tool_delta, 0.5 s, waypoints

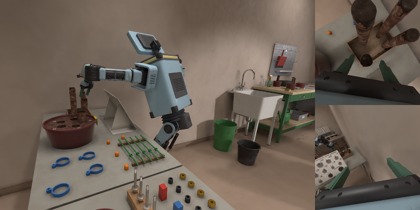R 41 87 1992, -94 35 -7, -7 0 100, 110. L -599 309 1416, -36 93 10, 27 0 96, 73. Base. Camera 1301, 1 25 97, 100 -4 0

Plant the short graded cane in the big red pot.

R500500500500500500500 L478500554500500500497 B500500500
